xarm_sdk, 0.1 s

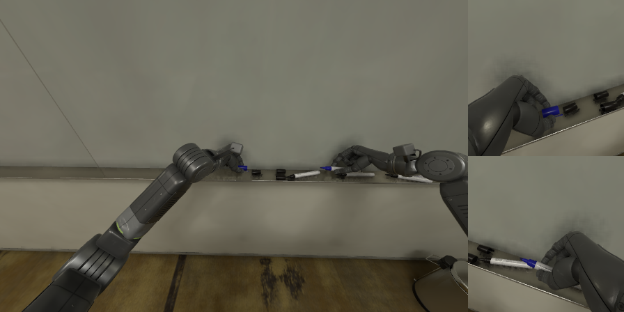R 634 -356 855, 22 52 -82, 97 -3 25, 2, tips 16 35 125, 16 61 125, 7 44 67, -9 41 59, -21 40 54. L 643 -27 853, 20 -53 -83, -97 2 -25, 5, tips 15 -32 124, 15 -61 125, 7 -44 66, -10 -42 59, -21 -40 54. Base. Head 0 21. Camera 225 -3 1205, 81 0 -59, 0 -100 0
right.set_servo_cartesian([633.6, -355.6, 855.1, 163.4, -30.8, 97.1])
right.set_gripper_position(20)
right.move_thumb(16.2, 35.1, 124.7)
right.move_index(16.0, 61.0, 125.3)
right.move_middle(6.8, 43.6, 67.0)
right.move_ring(-9.5, 41.2, 59.3)
right.move_little(-21.2, 40.1, 53.8)
left.set_servo_cartesian([642.9, -26.8, 853.4, -163.5, -30.4, -99.8])
left.set_gripper_position(47)
left.move_thumb(15.3, -32.4, 123.6)
left.move_index(15.4, -61.2, 125.3)
left.move_middle(6.6, -44.1, 65.8)
left.move_ring(-10.3, -42.0, 58.8)
left.move_little(-21.5, -40.2, 53.8)
base.move(0.0, 0.0, 0.0)
head.move(0.0, 20.7)

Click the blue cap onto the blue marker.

right.set_servo_cartesian([631.6, -304.0, 860.4, 165.3, -31.1, 96.2])
right.set_gripper_position(0)
right.move_thumb(16.2, 40.3, 123.3)
right.move_index(16.2, 55.7, 123.9)
right.move_middle(6.7, 43.6, 66.5)
right.move_ring(-9.6, 41.5, 59.3)
right.move_little(-20.8, 39.9, 54.0)
left.set_servo_cartesian([640.8, -6.8, 855.7, -165.3, -30.6, -98.9])
left.set_gripper_position(0)
left.move_thumb(15.4, -36.8, 122.4)
left.move_index(16.5, -57.4, 124.2)
left.move_middle(6.5, -44.1, 66.1)
left.move_ring(-10.4, -41.7, 58.6)
left.move_little(-21.0, -40.1, 54.1)
base.move(0.0, -0.1, 0.0)
